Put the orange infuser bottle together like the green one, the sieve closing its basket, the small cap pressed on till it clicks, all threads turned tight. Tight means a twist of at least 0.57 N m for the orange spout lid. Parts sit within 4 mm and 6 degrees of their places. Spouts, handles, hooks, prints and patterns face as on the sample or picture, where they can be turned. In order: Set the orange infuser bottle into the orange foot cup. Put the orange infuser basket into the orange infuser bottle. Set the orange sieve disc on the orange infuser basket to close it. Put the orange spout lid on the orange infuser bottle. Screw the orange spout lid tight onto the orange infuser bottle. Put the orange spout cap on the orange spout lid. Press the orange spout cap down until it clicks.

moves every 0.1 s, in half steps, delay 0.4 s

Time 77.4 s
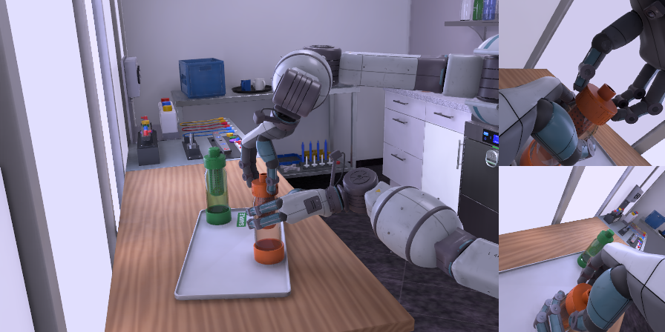C516 R501590524499600498443501582052t520518653i530589654m506593654e550533612 L501612528423535553557503582040t526472652i530414654m505409654e621612429

R492502506e495476477 Lt498476494i499515496m501507497
R494502506504510501500
R495502509t513541489
hold
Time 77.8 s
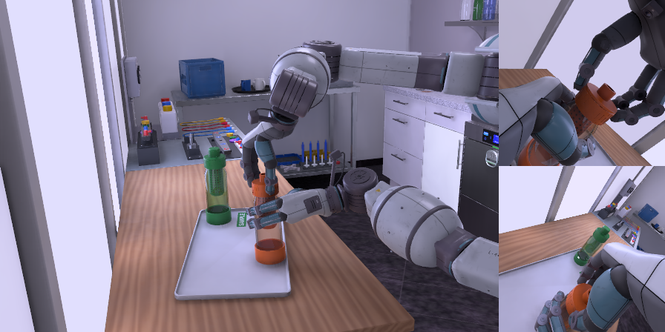C516 R501590524499600498454502589052t520519653i530588654m506593654e549528608 L501612528423535553557503582036t527469652i530415653m505411654e621612429

hold
R492502506504520501500t513540490e498478482
R489502507504542501500e496454463
R490502505504542501500e497456465
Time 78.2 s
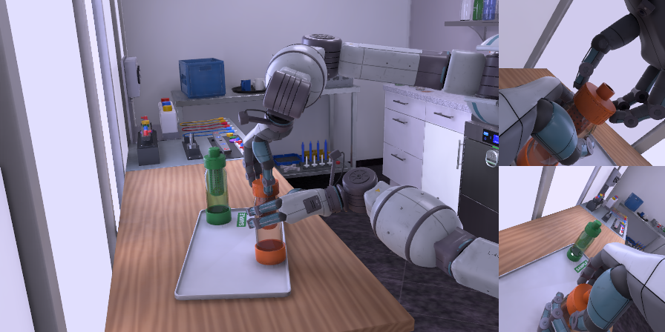C516 R501590524499600498463501593051t519519653i530588654m506593654e548525606 L501612528423535553557502582034t525468651i530416653m506412654e621612429

Rt514541490
R494500506502510501500 Lt502478494i499514496
hold
Rt515536492i499488497m499489497
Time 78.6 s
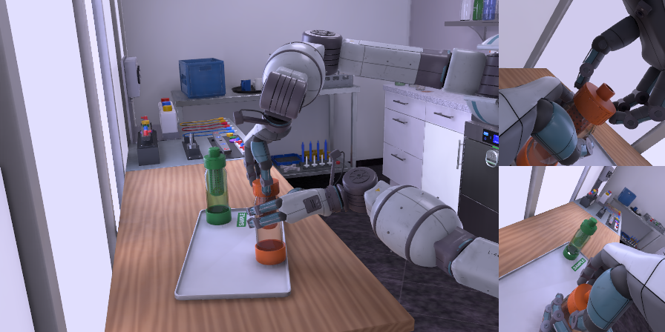C516 R500590524499600498474501597050t519519653i530587654m506593654e548521603 L501612528423535553558502582033t525468651i530416653m506412654e621612429

R499502502t497510498i500498500m500496499 L503504492
R505500498t485478503i501510502m501505501e501488496 L501502496t503474493i500517496m500511498
R509500492t487470505m501509502e501478490 Lt503475493
R509500492t488478502i501508501e501476490 L497500503i500518496m500511498
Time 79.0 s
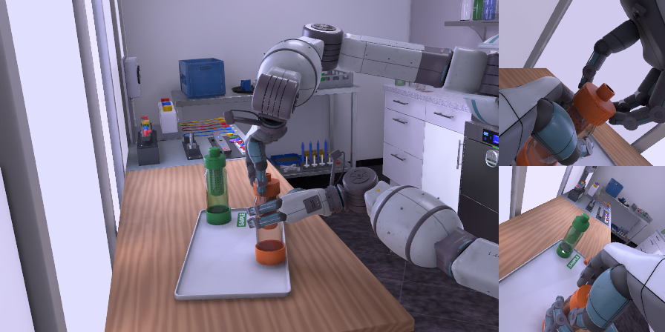C516 R499590524499600499484501599035t531531652i529581652m506592654e548519600 L501612528423535553557503582032t524467651i530418652m506413653e621613429

R508500494t492489500m500503500e503476491 Le497496503
R505496498500498500500t495495500i500503501m500503500e503476491 L497500503
R505488498500494500500t497493500i500507501m500506500e508468496
R505472498498486499500t499492500i500512501m500509500e511468506 Lt504476492m500506497
